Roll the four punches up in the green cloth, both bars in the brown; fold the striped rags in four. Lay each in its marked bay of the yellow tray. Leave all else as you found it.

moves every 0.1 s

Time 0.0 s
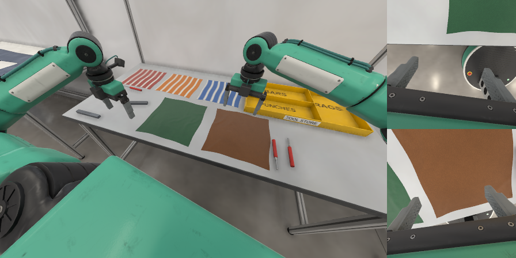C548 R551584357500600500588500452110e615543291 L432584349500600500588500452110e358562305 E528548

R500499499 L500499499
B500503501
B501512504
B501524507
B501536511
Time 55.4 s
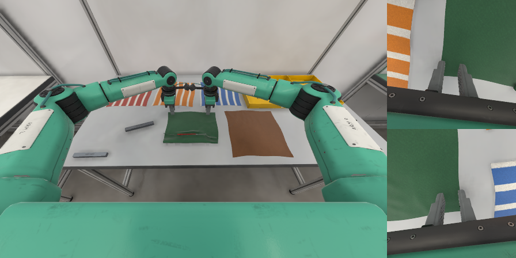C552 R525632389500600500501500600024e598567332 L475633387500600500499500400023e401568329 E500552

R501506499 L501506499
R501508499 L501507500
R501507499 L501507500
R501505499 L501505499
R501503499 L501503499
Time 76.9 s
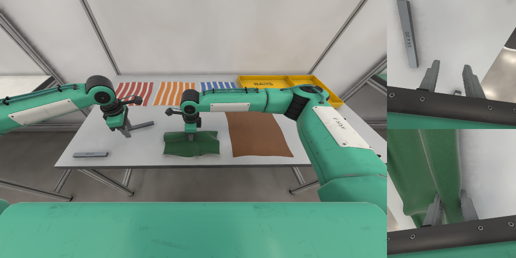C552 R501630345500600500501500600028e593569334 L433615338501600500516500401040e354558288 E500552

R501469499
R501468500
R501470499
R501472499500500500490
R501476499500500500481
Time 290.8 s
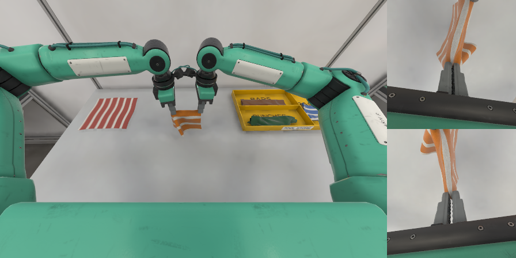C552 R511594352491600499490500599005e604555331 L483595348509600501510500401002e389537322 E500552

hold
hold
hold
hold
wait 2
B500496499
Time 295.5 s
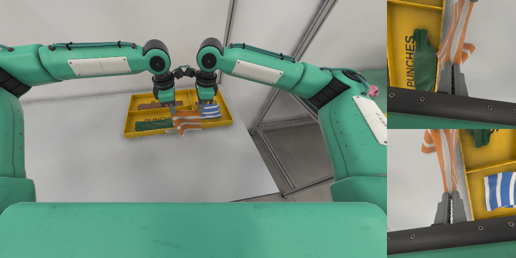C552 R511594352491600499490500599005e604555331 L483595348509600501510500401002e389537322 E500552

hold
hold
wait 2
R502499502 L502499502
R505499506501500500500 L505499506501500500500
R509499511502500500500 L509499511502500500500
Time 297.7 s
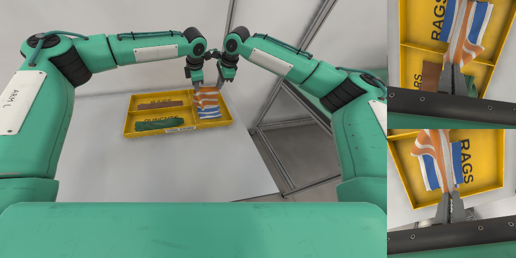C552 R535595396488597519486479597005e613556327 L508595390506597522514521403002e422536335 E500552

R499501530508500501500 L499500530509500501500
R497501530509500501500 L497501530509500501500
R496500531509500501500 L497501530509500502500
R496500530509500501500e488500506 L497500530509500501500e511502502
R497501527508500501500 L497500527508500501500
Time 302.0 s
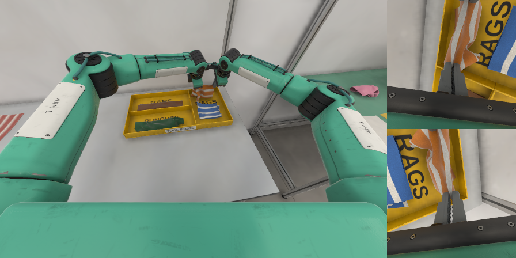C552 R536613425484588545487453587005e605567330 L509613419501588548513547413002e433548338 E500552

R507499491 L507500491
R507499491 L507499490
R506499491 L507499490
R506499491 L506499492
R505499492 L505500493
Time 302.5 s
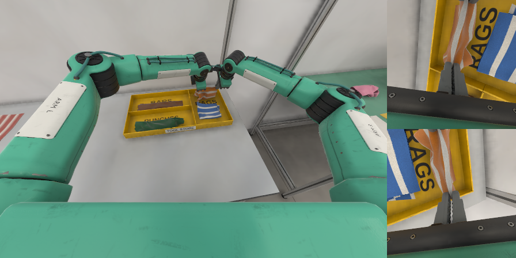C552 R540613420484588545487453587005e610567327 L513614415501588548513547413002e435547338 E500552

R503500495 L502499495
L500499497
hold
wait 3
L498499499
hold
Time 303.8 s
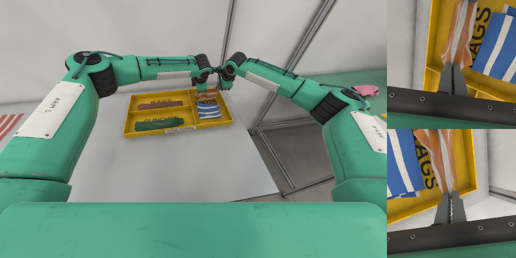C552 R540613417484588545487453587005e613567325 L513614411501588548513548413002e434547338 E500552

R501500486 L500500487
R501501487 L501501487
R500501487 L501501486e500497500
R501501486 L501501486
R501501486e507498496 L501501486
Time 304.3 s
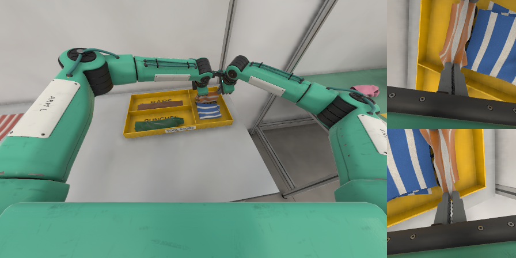C552 R541614410484588545487453587005e618568323 L514615404501588548513547413002e431545337 E500552

R500502487 L500502487
R500503487501500500500 L500503487501499500500
R500505486 L500505486
R500506486502500500500 L500506486502500500500
R500506486 L500507486
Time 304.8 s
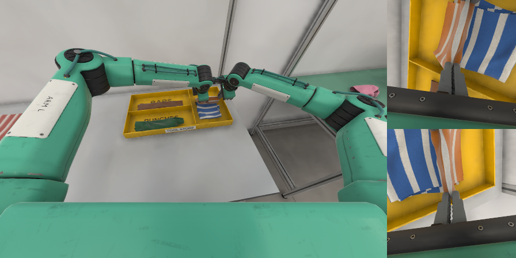C552 R542617403484587547487451586005e622569320 L515618398501587550514549414002e429545337 E500552

R500507486502500501500 L500508486502500500500
R500507487503499501500 L500508487503500501500
R500508487503500500500 L500507487503500501500
R500507488503500500500 L501507488503500500500
R499506489 L500507489502500500500
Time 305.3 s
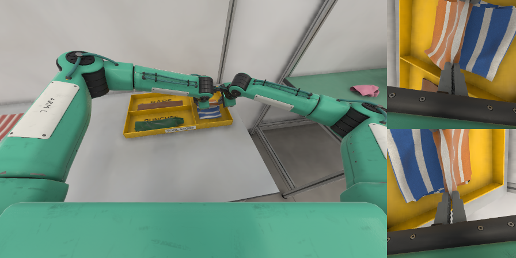C552 R542622397483584551487446583005e627572316 L515622391501584554513554417002e428547337 E500552

R500506490502500501500 L500506490502500500500
R500506491503500501500 L500506492503500500500e502500500
R500506491503500500500 L500507492503500501500e505502501
R500506492503500500500 L500506491503500501500e504505501
R500507492504500501500 L500506491504500500500e504506501
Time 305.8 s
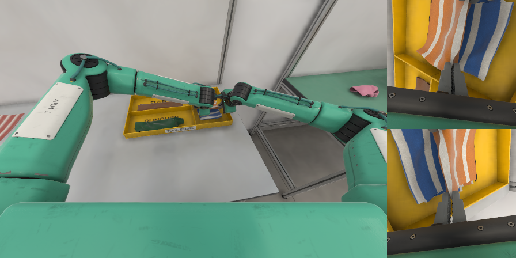C552 R542626393482581556488442580005e630575313 L515627387500581559513558420002e429548338 E500552

R499508491503500500500 L499507492504500500500e504505501
R499505492503500500500 L499506493503500501500
R499504493503500500500 L499506493502500501500
R500503496 L500503495
hold
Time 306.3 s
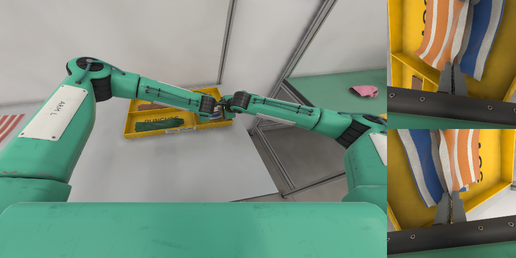C552 R542630390482578559488438578005e631578310 L516631384499579562512561422002e430551338 E500552

hold
hold
R499498497500500500504 L499498497501500500510
R500497495500500500507 L499497496
R500496495 L499497495500500500500
R499496496499500500500 L500496495499500499500
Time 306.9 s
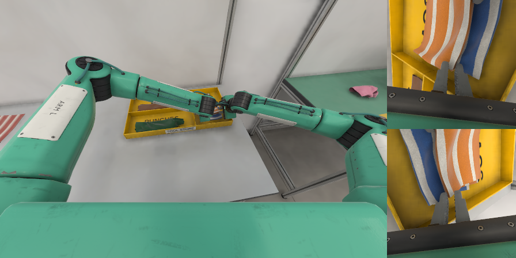C552 R543629388482579559488439578012e632578310 L516630383499578562512562422012e430550338 E500552

R499496496498500500500 L500495496498500499500
R499494496497500500500 L499494496497500500500
R500490494494500499500 L500491494494500499500
R501486492492500498503 L501487492491500498503
R500483491490500498500 L500483491489500498500
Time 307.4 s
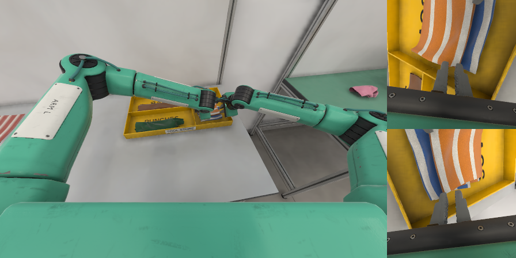C552 R543625386483584552487446583015e632574311 L516626380501584554513554417015e428548338 E500552

R500482491488500498500 L500480491488500498500
R500479494486500497500 L500479494487500498500
R500477497485500497500 L499478497485500497500
R497478499484500497500 L496478499484500497500e493494498
R493480501485500497503 L490479501485501498500
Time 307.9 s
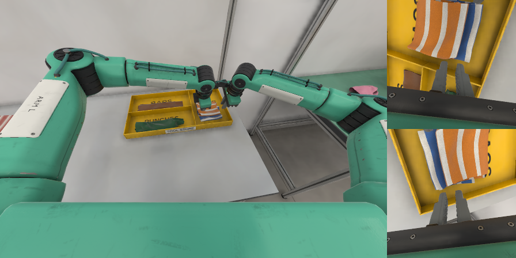C552 R543614384487595528486470594015e627566317 L516615378504595530515529406015e425544337 E500552

R485484502489501498500 L480485502489501499500
R479490502492502498500 L470491503492501499504
R474495502494502498500e472494518 L462495503494502500500
R472497504496502498504 L458497503496502500503
R471498503497503498500 L456499503496502501500
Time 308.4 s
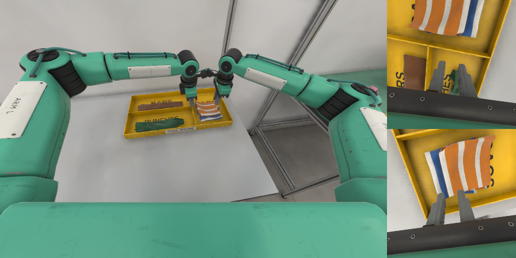C552 R533610385490599514487485598022e613562326 L502611380506599516513515402021e411544333 E500552

R470499502497503498503 L455499504497502501503e471501490
R470499503498503498500 L455499505497502501500e472500489
R470500503498503498500 L455499504497502502500e473501488
R470500503498502498500 L455500504497502502500e475502488
R470499502498502499505 L456500504497503501505e476504488
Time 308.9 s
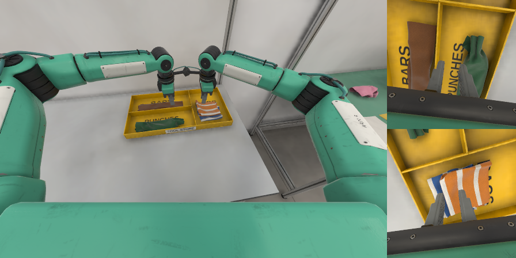C552 R515610388495600508493492599025e596561334 L475610383504600509508508401024e395544327 E500552

R470499502498503499500 L456500505497503501500e478503488
R471500502498503498503 L456500505498502502503
R471500502497502498500 L456499505498502502500
R472499501497502499500 L457500504497502502500
R474499501498502499500 L461500504497502501500
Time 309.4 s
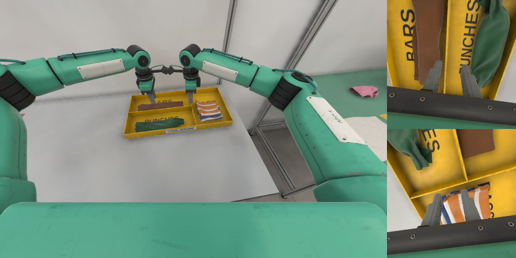C552 R499610389498600502497497600033e578561338 L450611386502600503503503400032e383546319 E500552

R478500501499502499503 L467499504498502501503e490499492
R483500500e477498502 L474499503
R488499500499501500500e481498501 L480499502499501501500
R492498500e485498501 L487499501
R495500499 L492499500
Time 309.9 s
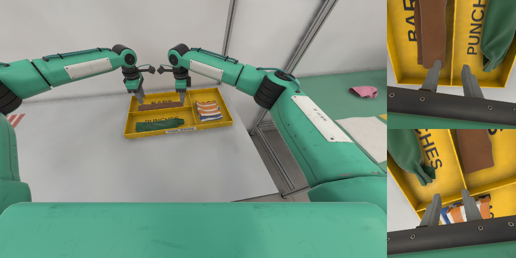C552 R490611390500600500500500600036e567560338 L437612388501600500501500400035e378545315 E500552

R498499499500500500500 L497498500500500501500
L500498499
hold
hold
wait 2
L502499499
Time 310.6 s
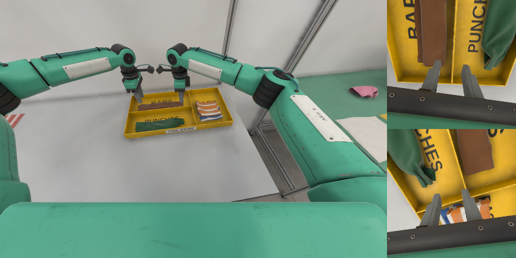C552 R489610390500600500500500600036e566560338 L436611388500600500500500400035e377545315 E500552

R502499499
hold
hold
R501499498
hold
B500501500
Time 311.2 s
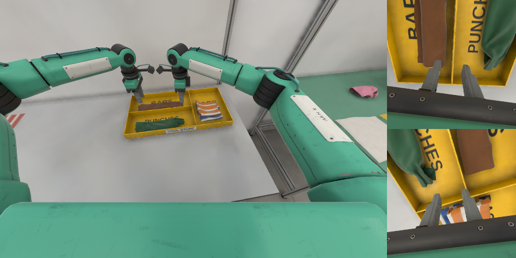C552 R489610390500600500500500600036e567560338 L436611388500600500500500400035e378545315 E500552

B500505500
B499510501
L500499499 B499516502
B498521502
B498526503
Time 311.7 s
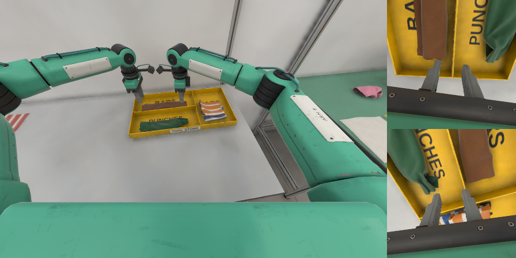C552 R489610390500600500500500600036e566560338 L436611388500600500500500400035e377545315 E500552

B498531504
B498536504
B497541504
B496546504
B496550505
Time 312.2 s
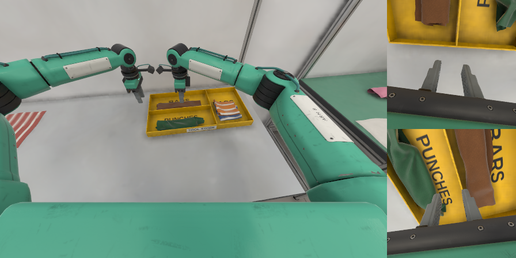C552 R489611390500600500500500600036e566560338 L436611388500600500500500400035e377545315 E500552

B496553506
B496556506
B496560506
B495563507
B495566507
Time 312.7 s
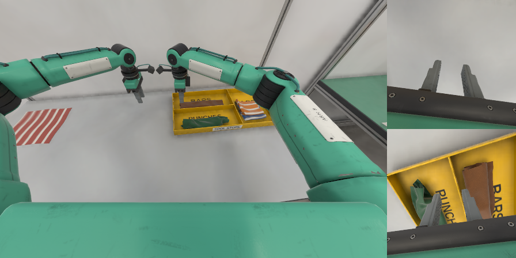C552 R489610390500600500500500600036e562560338 L436611388500600500500500400035e373545314 E500552

B495568507
R501499499 B495569507
B494570507
B494572508
B494573508
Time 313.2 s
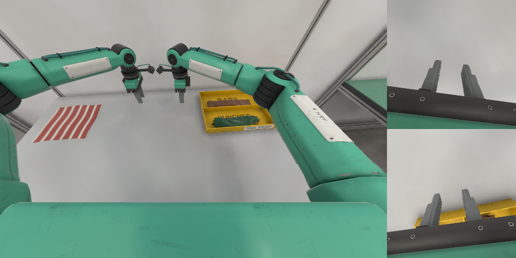C552 R489611390500600500500500600036e566560338 L436611388500600500500500400035e377545315 E500552

B495573508
B495573507
B494572507
B494571508
B495569508
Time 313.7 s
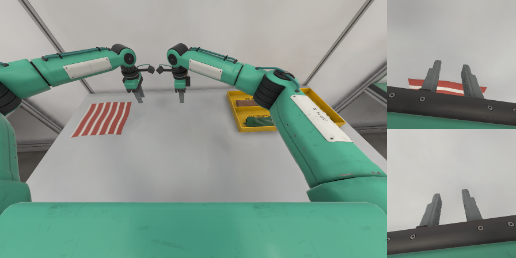C552 R490611390500600500500500600036e567560338 L436611388500600500500500400035e378545315 E500552

B495567507
B495566507
B495563506
B495560506
B496557506
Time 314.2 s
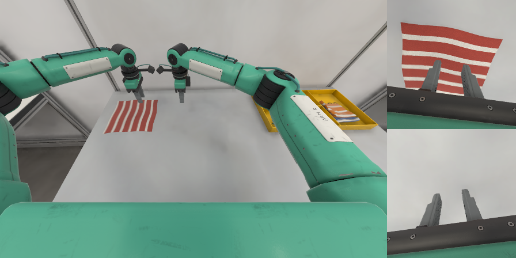C552 R490611390500600500500500600036e567560338 L436611388500600500500500400035e378545315 E500552

B496553506
B496549505
B497545504
B497541504
B497536504
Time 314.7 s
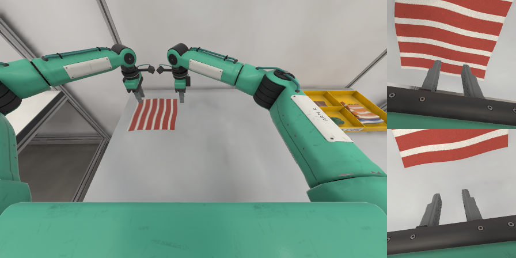C552 R490611390500600500500500600036e567560338 L436611388500600500500500400035e378545315 E500552

B498531504
B498526503
B499521502
B499516501
B499510501
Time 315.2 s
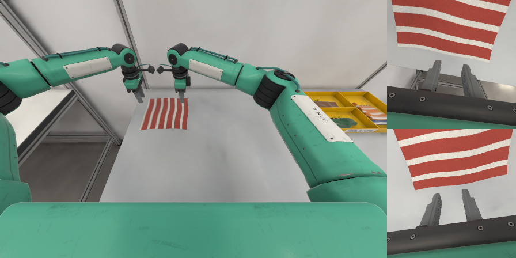C552 R490610390500600500500500600036e567560338 L436611388500600500500500400035e378545315 E500552

B499505501
hold
hold
hold
hold
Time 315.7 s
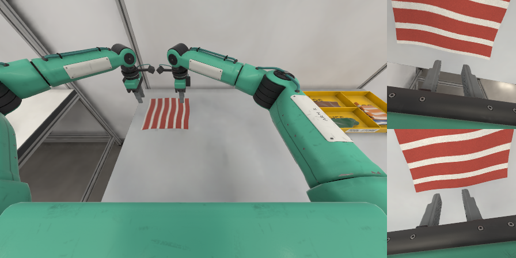C552 R489611390500600500500500600036e567560338 L436611388500600500500500400035e378545315 E500552

R501503500 L501503500
R503507502 L503507501
R505513504500499500500 L505513502500499500500
R506517505 L506517504
R507521506500499500500 L507521505500499500500
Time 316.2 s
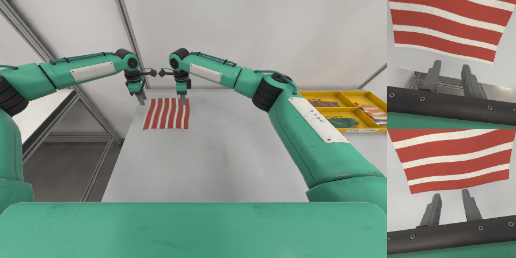C552 R491616392500600500499500600036e567563338 L438617390500600500501500400035e379548317 E500552

R507523506 L507523504
R505523504500499500500 L505522503
R503520503 L504520502500499500500e508509506
R502518501 L502518500e507508506
R502516500 L501517499e505509504
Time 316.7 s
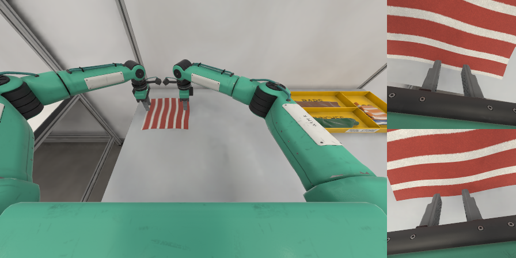C552 R493629395500600499497501600036e566569337 L440630392500600499503499400035e383554319 E500552

R501513499 L501513499
R501510498 L501508499
R501504499 L501503499
hold
hold
hold
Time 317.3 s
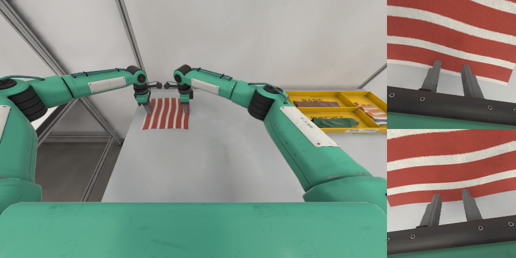C552 R493633395500600500497500600036e565572337 L440634392501600500503500400035e383556320 E500552

hold
R501502499 L500502499
R500505499 L499506499
R500507500 L499507499
R500507500 L499506499
R500506499 L499505499
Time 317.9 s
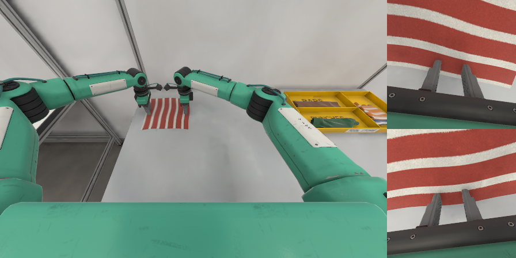C552 R493636395500600500497500600036e565573337 L439637392501600500503500400035e383557320 E500552

R501505499 L500504499
R501504499 L500503499
R501503499 L501503499
R500501498 L501502499
hold
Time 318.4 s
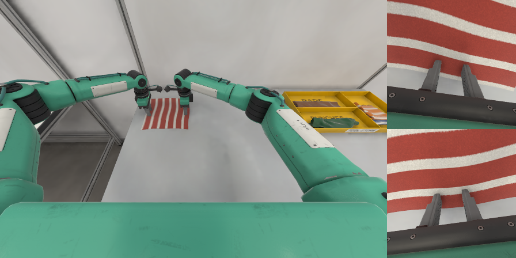C552 R493639395500600500498500600036e564575337 L439639392501600500503500400035e383559320 E500552

hold
R501501499
R501501499500500501493 L501500499500500501493
hold
R501500499
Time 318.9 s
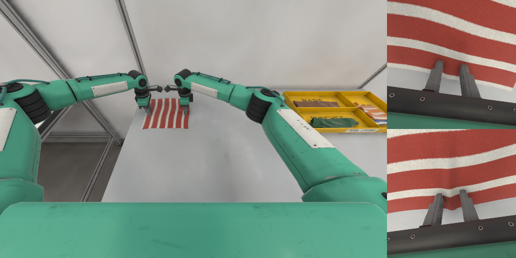C552 R493639396500600500498500600029e564575337 L439639392500600500503500400029e384558320 E500552

hold
R501500499500500500495 L501500499500500500495
hold
R501500499500500500495 L501500499500500500495
hold
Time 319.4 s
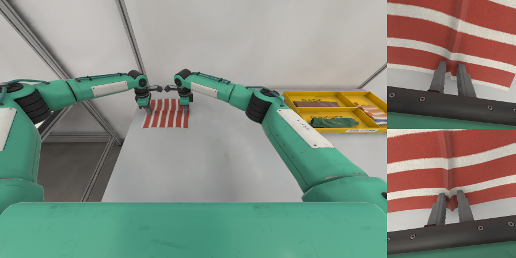C552 R493639395500600500498500600019e564575337 L439639392500600500503500400019e384558320 E500552

R501500499500500500494 L501500499500500500494
hold
hold
hold
R501500499501500500496 L500500498500500500496
hold
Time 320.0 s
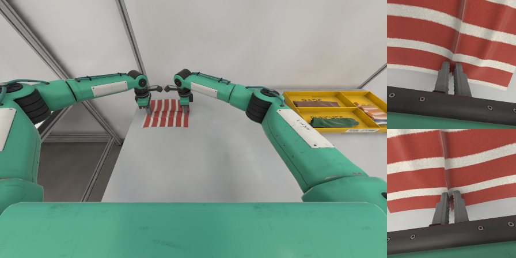C552 R493639395500600500497500600009e564575337 L439639392500600500503500400009e383558320 E500552

hold
R501500499500500500497 L501500499500500500497
hold
L500500499500500500495
hold
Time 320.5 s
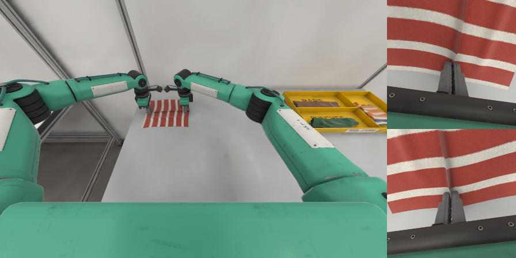C552 R493639395500600500497500600003e564575337 L439639392500600500503500400002e383558320 E500552

hold
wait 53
R501496498e498497501 L501496498
R501490497e501493501 L501490497
R501483496e501491502 L501483495
R502479494 L501478494
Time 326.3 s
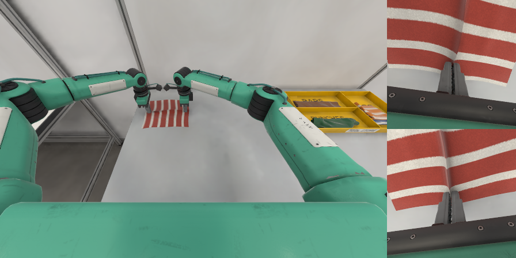C552 R493635394500600500497500600003e566572337 L439636391500600500503500400002e382557319 E500552

R502478493 L501477494
R501478492e500496502 L501478493e497489498
R501479490e504493501 L501479491
R502480487e508489501 L502479488
R503479483 L502479484500501500500
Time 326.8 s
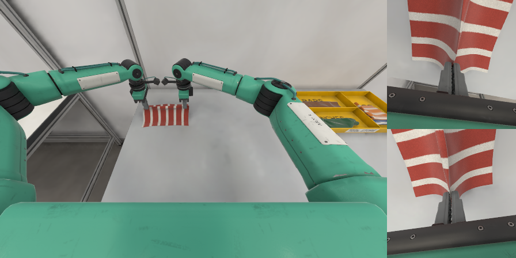C552 R493623390500600501498499600003e570567338 L439624387500600500503500400002e379551316 E500552

R504478479499501500500 L503477481
R504477476 L503477479500501500500
R504477475500501500500 L503478477500502500500
R503479473500501500500 L503479475
R503481472500501500500 L503480475499501500500e492489491
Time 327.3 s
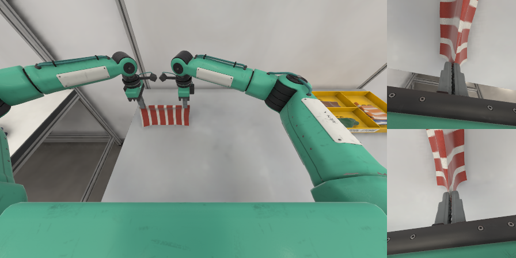C552 R494612377500600501499499600003e578562338 L440612375500600501500501400002e372546310 E500552

R503484472 L503484474
R503487472499501500500e509494499 L503487473
R502490471 L501490472500501501500
R501493472 L501492472
R501496472 L501495472
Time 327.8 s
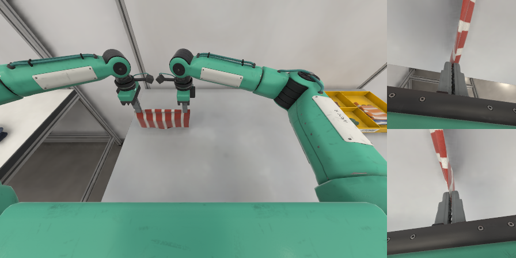C552 R495605362500600501501499600003e583560337 L441606361500600501499501400002e366542304 E500552

R501497472 L501497473
R501497472 L501497472
R502497471 L501497472e491499489
R502498471 L501498472e493497490
R501498472 L501498471
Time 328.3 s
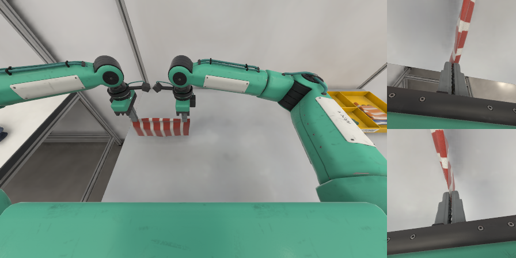C552 R495604347500600500501500600003e586561337 L441605346500600501499501400002e361542297 E500552

R501498472 L501498471
R501497472e500498500 L500498472
R501498473 L501498474
R501499476 L501499477
R501504485 L501503485
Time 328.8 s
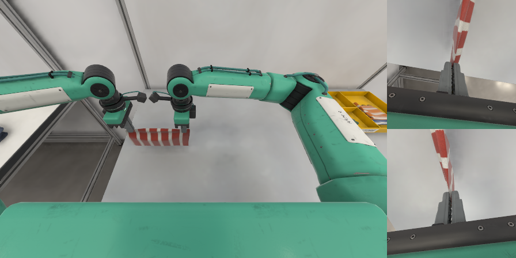C552 R495604333500600500501500600003e586560337 L441605332500600501499501400002e357543291 E500552

R501507494 L500507494
R501510501 L500511502
R501512506 L501512506
R501512508499500500500 L501511508499500500500
R501511509498500500500 L501510509498500500500
